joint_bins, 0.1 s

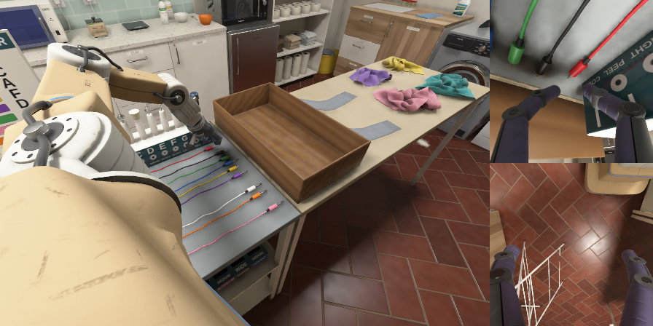R joints -29 146 23 111 -52 35 60, 365 -367 252, 0 0 -100, 0 100 0, 126, tips 0 -74 146, 0 74 147. L joints 102 90 -131 84 -35 -12 28, 345 697 50, 40 29 -87, -58 81 0, 27, tips 0 22 146, 0 -22 147. Torso joints 536. Base. Head 55 44. Camera 65 69 589, 41 59 -70, 82 -57 0

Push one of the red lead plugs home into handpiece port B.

128 128 128 128 128 128 128 255 128 128 128 128 128 128 120 125 122 127 146 125 131 55 128 128 128 128 128 128 128 128 128 128 128 128
